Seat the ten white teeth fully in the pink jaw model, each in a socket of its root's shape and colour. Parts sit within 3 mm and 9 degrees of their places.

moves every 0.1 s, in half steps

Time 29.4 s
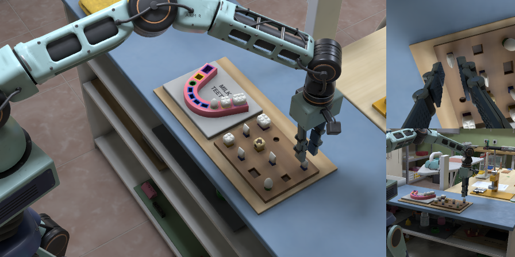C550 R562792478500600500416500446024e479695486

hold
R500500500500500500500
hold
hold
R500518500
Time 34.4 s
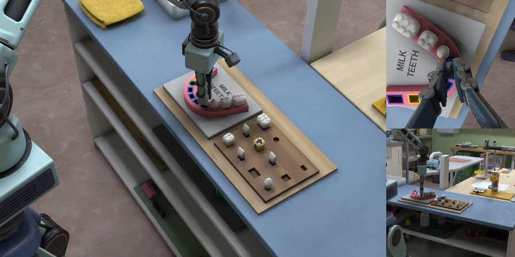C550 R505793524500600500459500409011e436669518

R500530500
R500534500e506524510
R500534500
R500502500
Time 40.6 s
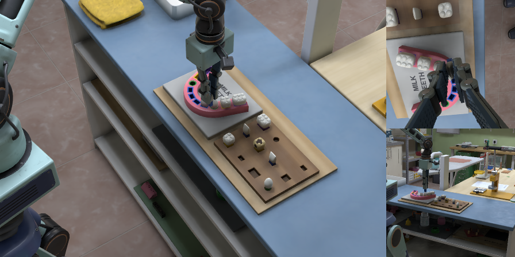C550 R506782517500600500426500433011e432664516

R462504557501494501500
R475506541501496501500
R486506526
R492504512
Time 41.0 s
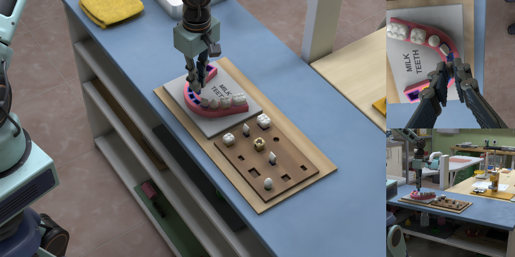C550 R500783527500600500428500431011e427665519

hold
R500500500
R501500501500498500500
hold
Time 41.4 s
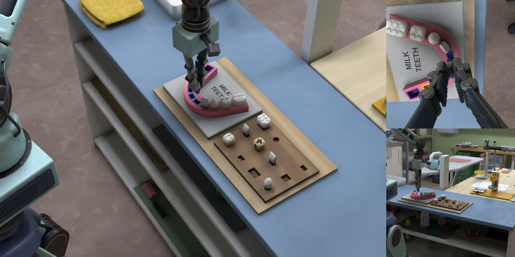C550 R500783527500600500428500430011e427665519

R500502500
R501516499
R500530500500498500500
R500534500
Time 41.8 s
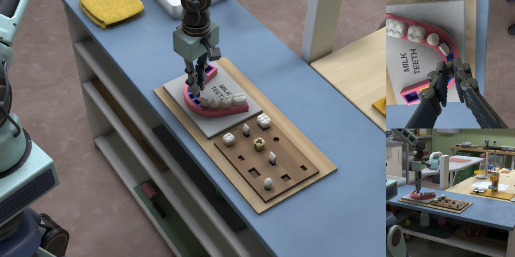C550 R500788527500600500429500430011e428667520

R500530500
R500524500
R500522500
R500526500
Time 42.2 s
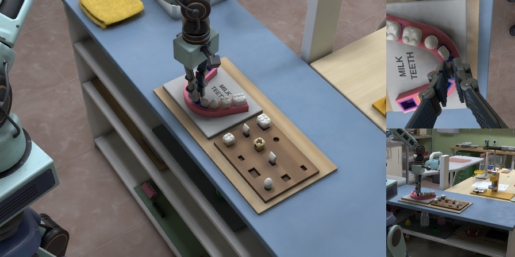C550 R500792527500600500429500430011e430670521

R500530500
R500534500
R500534500e505522509
R499528499
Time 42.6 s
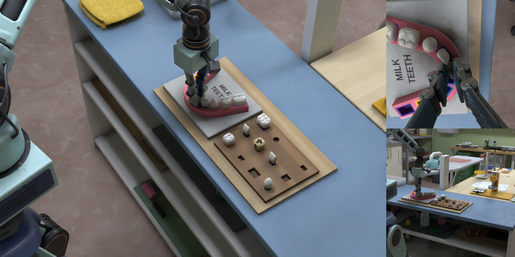C550 R500797527500600500429500430011e432673522

hold
hold
R500516500
R500504500
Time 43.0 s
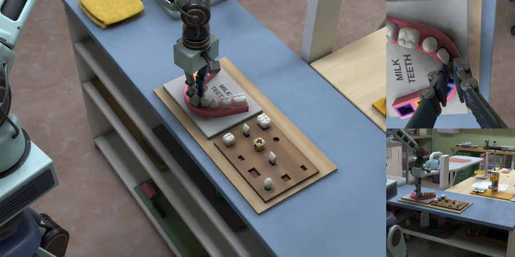C550 R500797527500600500429500430011e431673522

R500502500
R499500499500500500513
hold
hold
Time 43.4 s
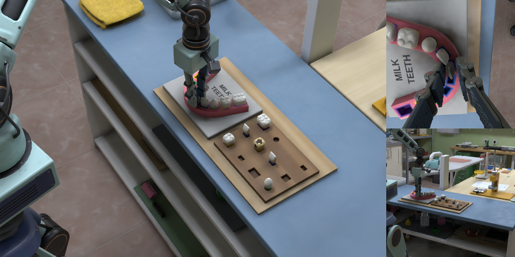C550 R500797527500600500429500430020e431672522

hold
R501496501
R500480500
R501464499
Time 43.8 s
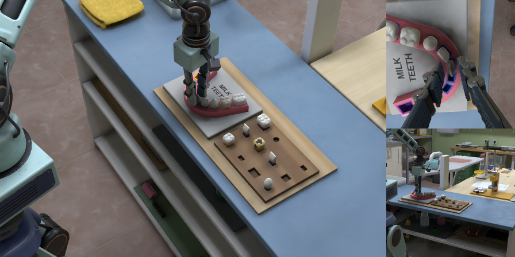C550 R500795527500600500429500430024e431671521

R504458496500502500500
R509462492500504500500
R524474476500504500500
R541488459500506500500
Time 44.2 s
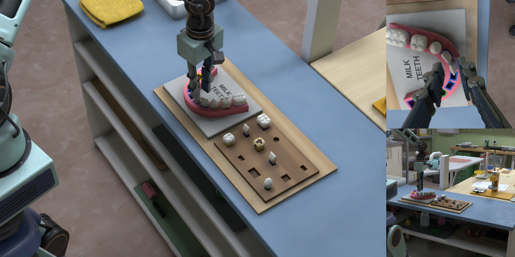C550 R504787523500600500427500432024e430667519

R556496442500508500500e543510486
R566500433500508500500e552518483
R571500429500508500500
R570500428500508500500
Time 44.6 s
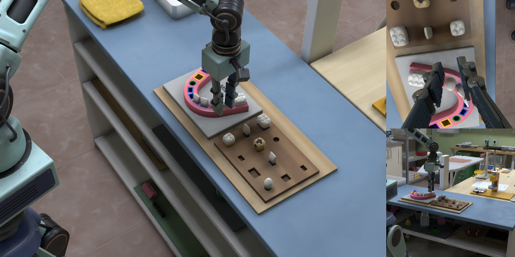C550 R516786511500600500423500436024e442670515

R570500428500508500500
R569502431500508500500
R572506428499508499500
R569510431500508497500e556532467
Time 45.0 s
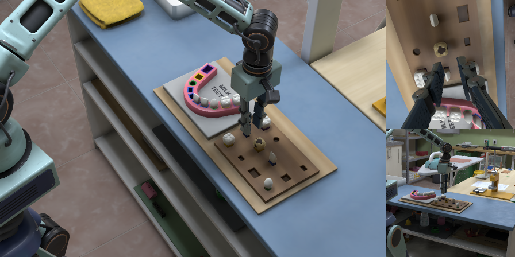C550 R532787495499600500420499441024e456674507

R561516436500508497500
R551520446500508500500
R538518464500506500500
R523514477500504497500
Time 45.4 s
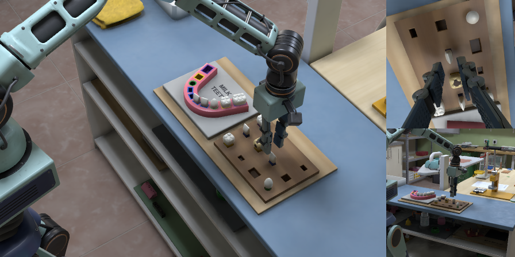C550 R544791483499600500416499445024e466682500

R509508492500502497500
hold
R500500500
hold
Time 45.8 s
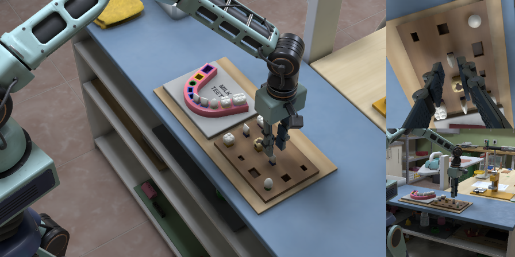C550 R544792482500600500416500446024e467682499

R500500500
hold
R500510500
R499526499500502500500
R499538499
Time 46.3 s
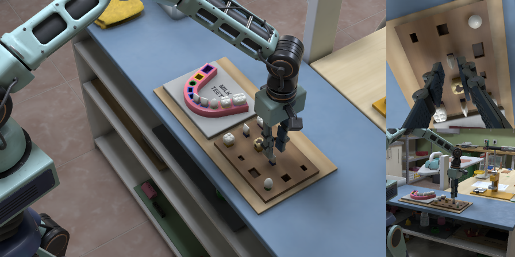C550 R544793482500600500416500446024e468684499

R500538500
R500530500
R501518499
R500508500
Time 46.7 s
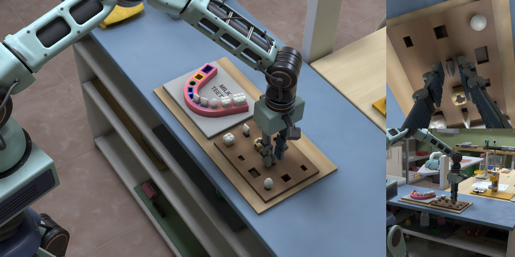C550 R544801482500600500415500447024e469687499

R500502500
hold
R500500500500500500476
hold
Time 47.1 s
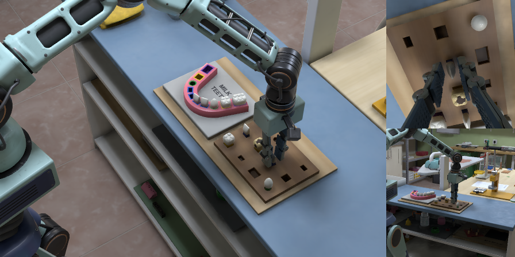C550 R544801482500600500415500447022e469688499

hold
hold
hold
hold
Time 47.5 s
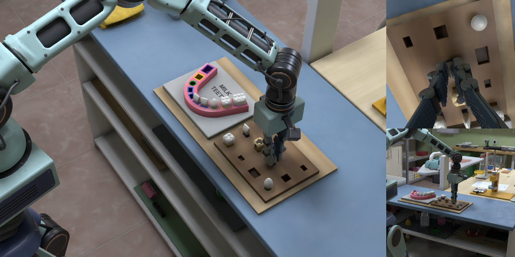C550 R544801482500600500415500447011e469687499

R500496500
R500482500
R500462500e488484508
R496442504500502500500e484472509
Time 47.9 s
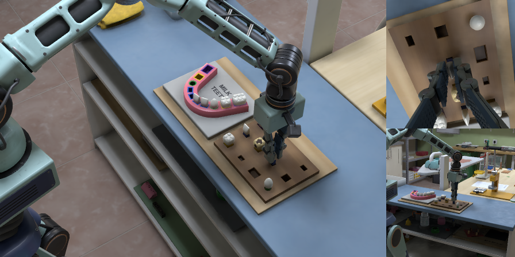C550 R544798482500600500415500447011e468685499

R489430512
R474438528499504501500
R458452546499508501500
R441472563499508501500
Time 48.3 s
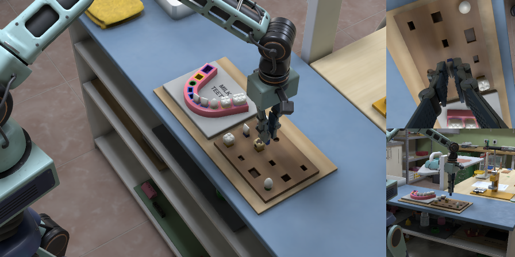C550 R539784488500600500413500450011e460676503

R430486575500506500500
R426496579500506500500e432480547
R424500580500508503500e432488544
R426500582500508503500e432488538
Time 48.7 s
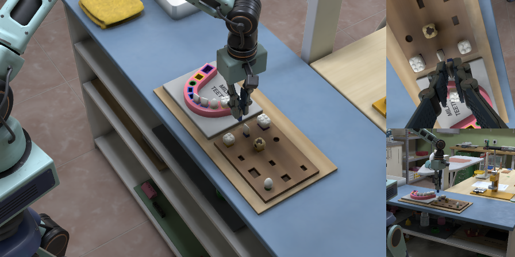C550 R523782505501600500411500455011e445670513

R427500581501508501500e434490534
R426500579501508501500
R426502576499508501500
R433502570499506501500
